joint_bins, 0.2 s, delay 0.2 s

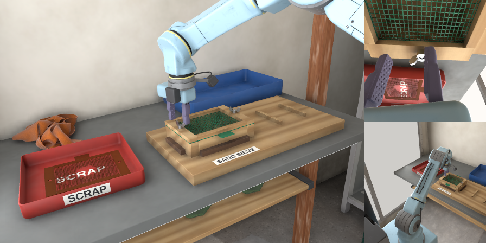R joints -9 53 18 67 -36 74 -99, 673 196 907, -1 0 -100, -96 -27 1, 43. Torso joints 492. Camera 3 541 1230, 82 -41 -40, -48 -88 -7

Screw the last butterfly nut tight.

124 137 127 109 124 140 121 153 128
